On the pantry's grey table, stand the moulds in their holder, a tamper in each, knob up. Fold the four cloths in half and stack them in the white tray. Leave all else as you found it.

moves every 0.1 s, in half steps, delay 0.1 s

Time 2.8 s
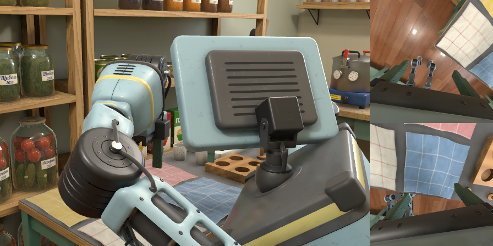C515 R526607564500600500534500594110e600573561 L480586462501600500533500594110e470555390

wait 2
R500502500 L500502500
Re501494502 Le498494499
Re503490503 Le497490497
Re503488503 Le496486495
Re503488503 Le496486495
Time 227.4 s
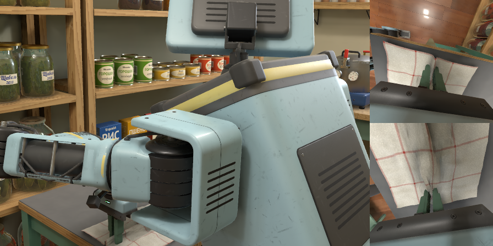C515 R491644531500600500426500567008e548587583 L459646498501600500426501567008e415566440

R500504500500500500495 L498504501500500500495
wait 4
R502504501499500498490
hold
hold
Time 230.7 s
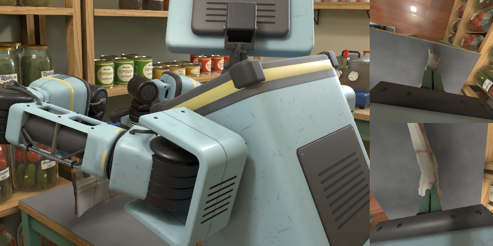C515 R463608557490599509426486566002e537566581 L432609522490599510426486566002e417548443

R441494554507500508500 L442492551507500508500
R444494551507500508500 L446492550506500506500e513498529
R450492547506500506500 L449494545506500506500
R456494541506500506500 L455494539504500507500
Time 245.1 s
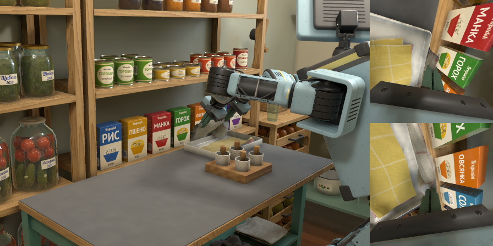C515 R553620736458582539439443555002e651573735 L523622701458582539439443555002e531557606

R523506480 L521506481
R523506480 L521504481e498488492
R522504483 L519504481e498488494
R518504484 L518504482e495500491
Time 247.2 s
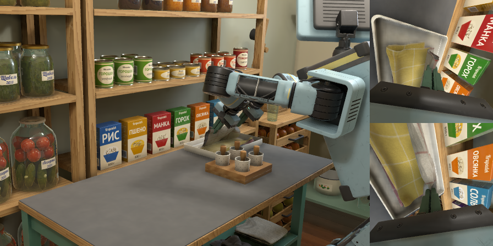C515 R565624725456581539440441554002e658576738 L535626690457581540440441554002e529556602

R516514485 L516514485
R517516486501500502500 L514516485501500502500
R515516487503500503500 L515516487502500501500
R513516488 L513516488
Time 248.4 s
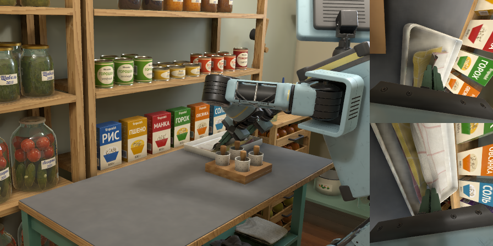C515 R573634718453577543442436551002e662583738 L543636683453578543442437552002e528563601

R506512494 L506510494501500502500
R503508497 L503506497
L501504498
hold
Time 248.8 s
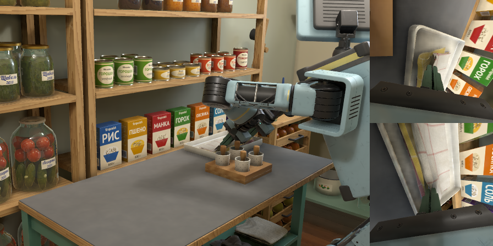C515 R574636717453577543443436551002e662584738 L544638682453577543443436552002e528565601

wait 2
R502500499 L502500499
L502502499
R505502496 L505504496
R506504494 L505504494e501496502
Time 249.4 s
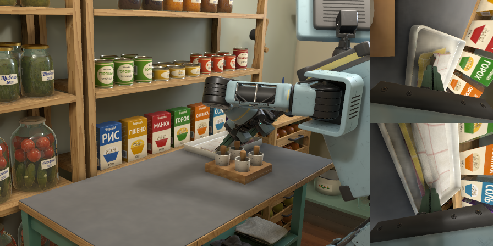C515 R575637717453577543443436551002e662584738 L545638682453577543443436552002e528565601

R505504496 L505502494
R503502497
hold
hold
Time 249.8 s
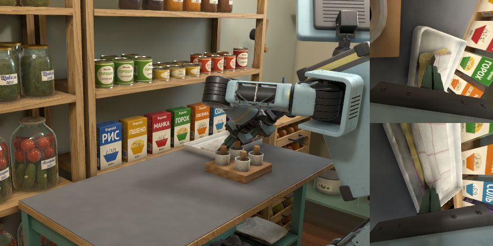C515 R576637716453577543443436551002e662585738 L545639681453577543443436552002e528564601

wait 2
R497496503500500500518e499490502 L499498502500500500518
R494494506 L495494504
R494494506 L494492506
R497496503
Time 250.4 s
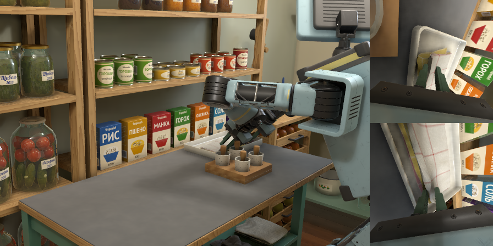C515 R575636717453577543443436551020e662583738 L545638682453577543443436552020e528564601

L499498502
hold
hold
hold
R503496497 L503496497
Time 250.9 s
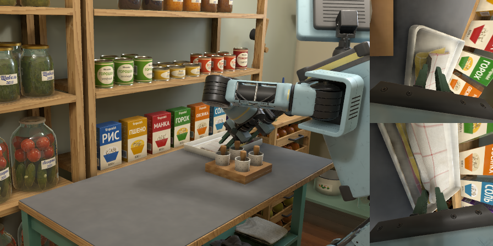C515 R574636717453577543443436551020e662583738 L544637682453577543443436552020e528564601

R505490494 L506490494
R508484493 L510484491
R512480490 L512480490
R512472490498500499500 L512472490499500498500
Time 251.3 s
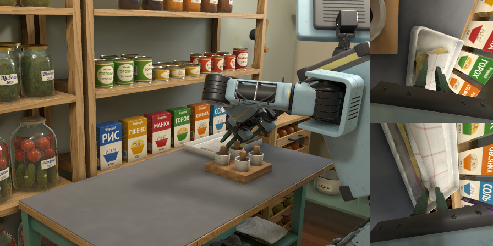C515 R576633715453577543443436551020e662582739 L546634680453577543443436552020e528562600

R510462493494500494500 L510464491496498493500
R505452496490500488500 L505454494490498488500
R498448501487500485503 L498446501485500486503
R494450506486500483500 L495448504485500484500
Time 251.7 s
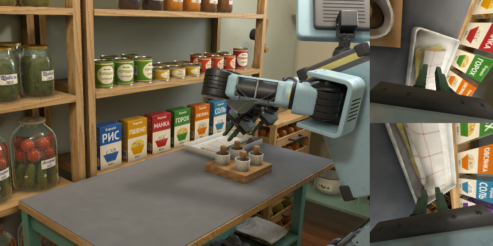C515 R577623714458583537438444555022e662576740 L547624679459583537438444555023e528555598

R492458509486500481506 L492458507484500482506e503464495
R487472512483500480500 L487472512481500481500
R480482517481502479507 L482482518481500479506
R479490519481502479500 L481490519480500477500
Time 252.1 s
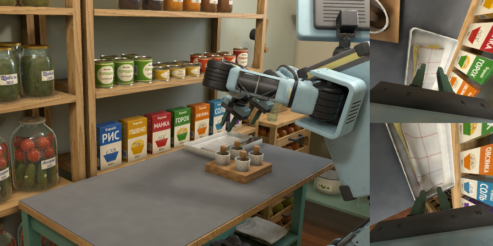C515 R575616717472593526431462562035e657571739 L545617682472593525431462562035e529550599

R479490519481500479506 L480488517480500477507
R482490518481500479500 L482488516481500479500
R482488516481500479505 L484490515481502481504
R482488516483500480500 L484490515484502482500
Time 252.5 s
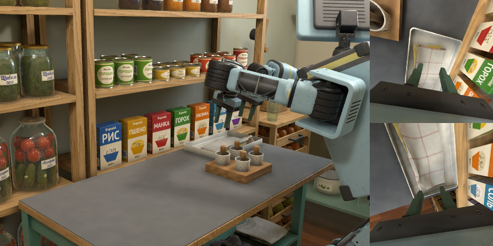C515 R570613721488599511427484566046e650568736 L540615686488599511427484566046e531551604

R485490513487500485503 L485490513485500484503
R489492512490500488500 L488492510488498487500
R492496509493500490500 L492494509491500490500
R494496506494500494500 L494496506494500494500
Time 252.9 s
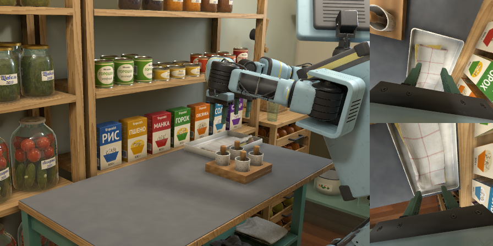C515 R568611723498600502426498567049e644567732 L538613688499600501426498567049e534552610

R495498504497500497500 L495498504497500497500
R498500501499500498500 L498498501
R500500500
hold
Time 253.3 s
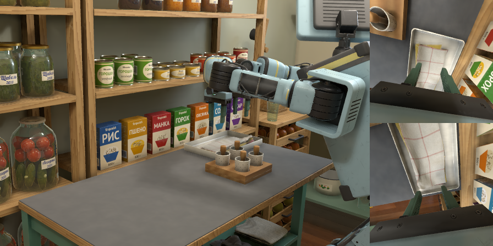C515 R567611724500600500426500567049e643567731 L537613688500600500426500567049e534553611

hold
R501504498e501494502
R501508498500500500492
R503516495
R503526491500500500486
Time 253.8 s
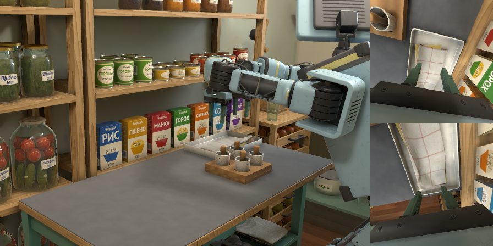C515 R567612723500600500426500567041e643567732 L537613688500600500426500567049e534553611

R505534488
R506540486500500500489
R507546483
R507546483500500500490
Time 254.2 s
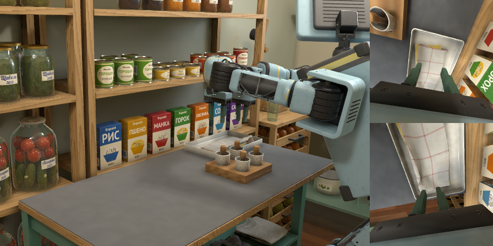C515 R568620720501600500426500567020e644572732 L537613688500600500426500567049e534553611

R507548481
R507544483
R508538485
R507528489
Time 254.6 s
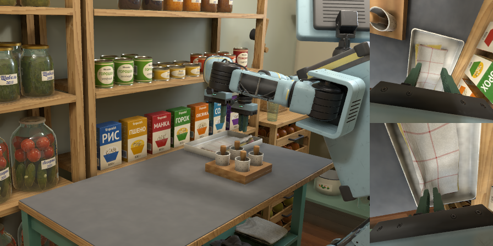C515 R570630716501600500426500567010e645577732 L537613688500600500426500567049e534553611

R506520492
R506516494498500501503
R506514494
R506514492500500500495e505500503
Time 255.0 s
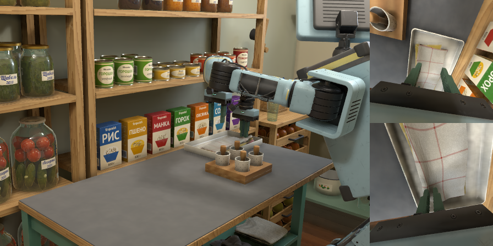C515 R572635715500600500426500567013e646580732 L537613688500600500426500567049e534553611

R506514492
R505512494 L500500500
R505510494
R503508497
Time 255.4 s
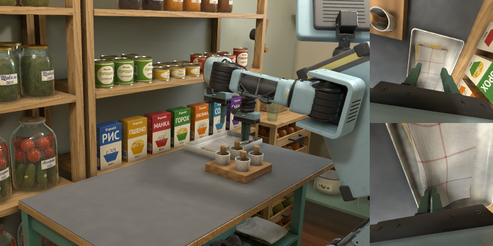C515 R573638713500600500426500567006e647580732 L537613688500600500426500567049e534553611

R501506498
hold
R500500500
hold
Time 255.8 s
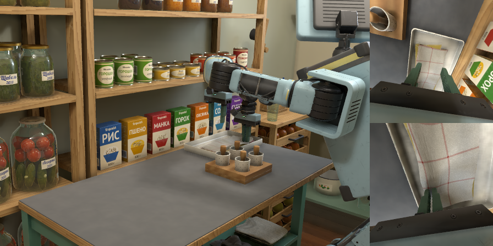C515 R573639713500600500426500567006e647580732 L537613688500600500426500567049e534553611

R500498500
R500494500
R500488500
R500480500
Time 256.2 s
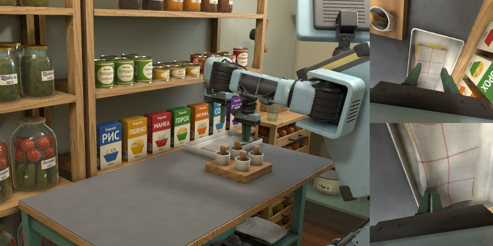C515 R573638713501600500426500567006e647580732 L537613688500600500426500567049e534553611

R500470500500500500511
R499462504
R499456509500500500538
R495448516
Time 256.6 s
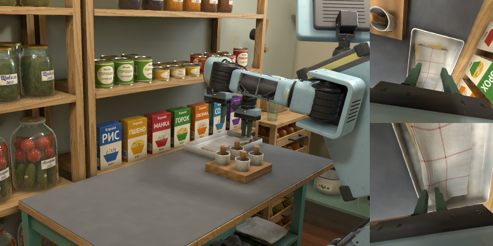C515 R573631713500600500426500567024e647576733 L537613688500600500426500567049e534553611

R492442521500500500540
R492444521500500500539
R492446521500500500540
R493456519500500500529e494470500
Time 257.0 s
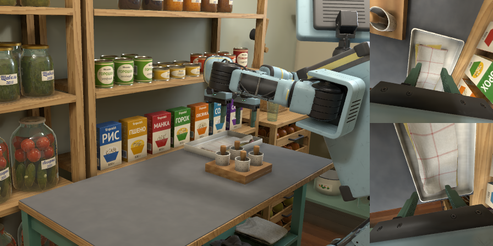C515 R571618718500600500426500567082e646570733 L537613688500600500426500567049e534553611

R494466514500500500521
R497476509
R497486505
R499494502
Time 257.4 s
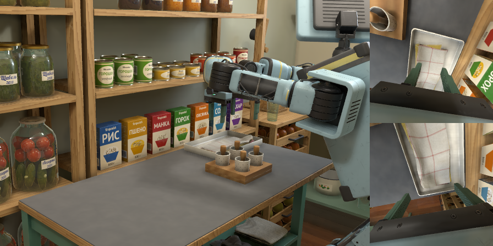C515 R570611721500600500426500567110e645566733 L537613688500600500426500567049e534553611

hold
hold
R504498499 L501496498500500500504
R507494496 L504492493500500500511
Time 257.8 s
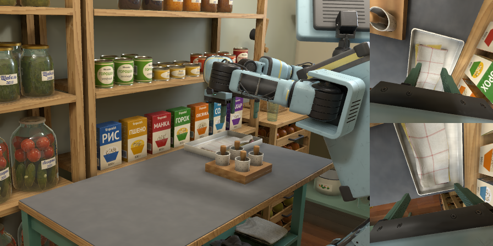C515 R571611721500600500426500567110e646566733 L537612688500600500426500567050e534553611

R510486493 L510486484
R516478491 L514478479500500500513
R524472489 L516468472
R531466486 L520462464500500500515
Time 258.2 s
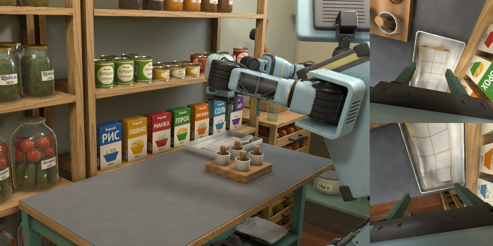C515 R574606719500600500426500567110e648565735 L540607684500600500426500567073e532550607

R538458482e513492509 L525460453e488468460
R546456480e532476515 L527458444499500498507
R558464478e541456519 L526464434
R567470479e550464520 L523474424498500501504
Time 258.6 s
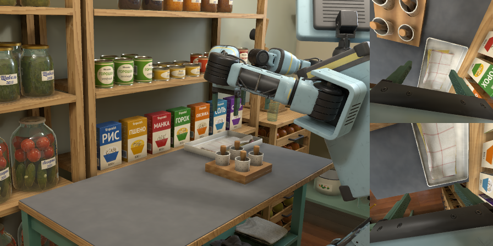C515 R584597714500600500426500567110e656559738 L546599672501600500426500567094e529544596

R571476480e554478519 L520480421
R574480481 L520482421499500498504
R574482481 L520484421499500498500
R572484482 L520484421500500500503
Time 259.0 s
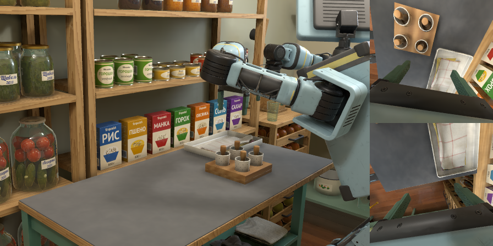C515 R600593710499600500426499567110e668556743 L550594654500600500426500567102e526541580

R570482483 L518484421
R568484483 L519484425498500499503
R559486486499500498500 L517486432498500499500
R549488489 L514488443e503494449
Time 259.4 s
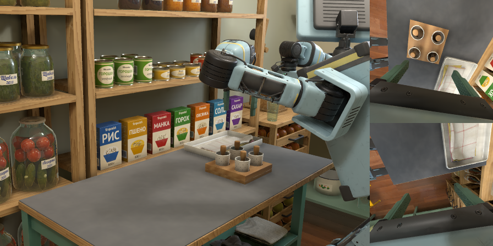C515 R615589706500600500426500567110e679555745 L554591637500600500426500567108e525541566

R539490490 L511492455
R531492493 L508494466
R520494496 L505496475
R511498496 L502496487
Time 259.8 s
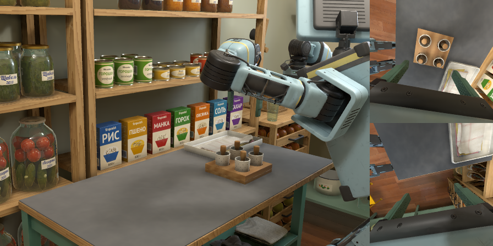C515 R622587705500600500426500567110e684554745 L556589629500600500426500567108e525541558

L500498494
hold
hold
hold
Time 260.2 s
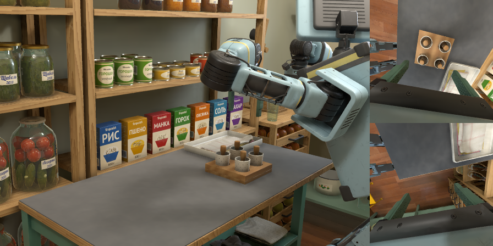C515 R623587704500600500426500567110e684554745 L556589628500600500426500567108e526541558

hold
hold
hold
hold
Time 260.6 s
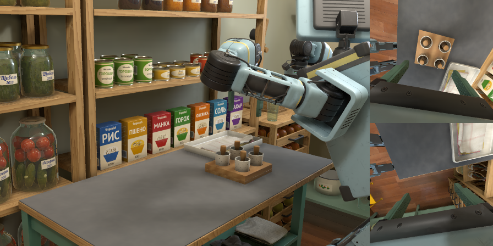C515 R623587704500600500426500567110e684554745 L556589628500600500426500567108e526541558

hold
hold
hold
hold
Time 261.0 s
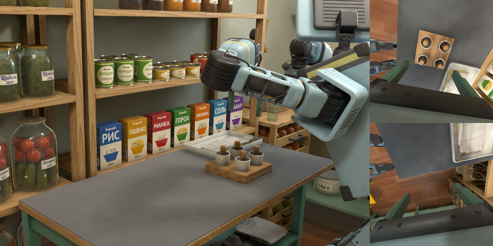C515 R623587704500600500426500567110e684554745 L556589628500600500426500567108e526541558

done
